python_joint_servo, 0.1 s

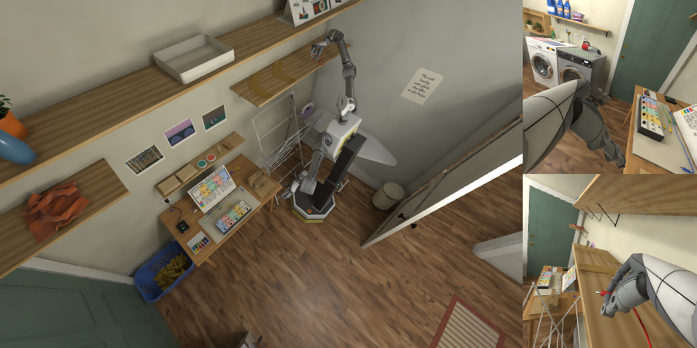R joints 101 71 -34 75 130 -89 3, 572 -242 1712, -6 46 -89, 54 76 36, 0, tips 18 41 122, 19 61 123, 7 48 68, -11 46 60. L joints -55 81 -40 138 -26 -102 -140, 118 581 1044, 59 47 -66, 59 -81 -4, 104, tips 9 10 133, 25 -112 135, 6 -113 135, -11 -113 131. Torso joints 919. Base. Camera -340 1313 2603, 38 -39 -84, -71 -70 0
right.servo_j([1.769, 1.233, -0.600, 1.303, 2.271, -1.549, 0.050])
right.gripper.move(0.000)
right.move_thumb(0.018, 0.041, 0.122)
right.move_index(0.019, 0.061, 0.123)
right.move_middle(0.007, 0.048, 0.068)
right.move_ring(-0.011, 0.046, 0.060)
left.servo_j([-0.955, 1.409, -0.690, 2.402, -0.454, -1.783, -2.452])
left.gripper.move(0.104)
left.move_thumb(0.009, 0.010, 0.133)
left.move_index(0.025, -0.112, 0.135)
left.move_middle(0.006, -0.113, 0.135)
left.move_ring(-0.011, -0.113, 0.131)
torso.move(0.919)
base.move(0.000, 0.000, 0.000)

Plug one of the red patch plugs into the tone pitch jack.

right.servo_j([1.764, 1.240, -0.579, 1.362, 2.291, -1.510, -0.058])
right.move_thumb(0.018, 0.046, 0.120)
right.move_index(0.020, 0.056, 0.121)
right.move_ring(-0.011, 0.046, 0.061)
left.servo_j([-0.954, 1.408, -0.690, 2.401, -0.454, -1.782, -2.452])
